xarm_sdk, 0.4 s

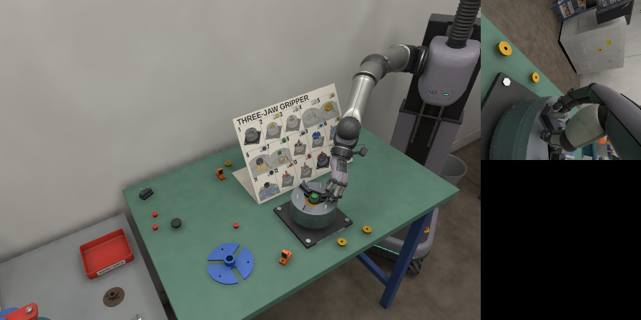R 743 -210 956, 24 -31 -92, 87 49 6, 30, tips 13 17 104, 20 61 105, 6 60 106, -8 34 52. Base. Camera 1496 -44 1721, -65 -41 -64, -50 87 -5
arm.set_servo_cartesian([742.9, -210.4, 955.8, 176.3, 22.7, 117.7])
arm.set_gripper_position(320)
arm.move_thumb(12.8, 17.1, 104.3)
arm.move_index(19.8, 60.7, 105.2)
arm.move_middle(5.8, 59.5, 105.6)
arm.move_ring(-8.2, 33.9, 52.0)
base.move(0.0, 0.0, 0.0)

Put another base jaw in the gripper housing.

arm.set_servo_cartesian([742.9, -211.0, 961.3, 176.4, 22.7, 117.7])
arm.set_gripper_position(288)
arm.move_thumb(12.6, 21.9, 104.2)
arm.move_index(20.2, 62.6, 105.0)
arm.move_middle(4.8, 57.9, 104.7)
arm.move_ring(-8.2, 33.6, 55.5)
base.move(0.0, -0.1, 0.0)
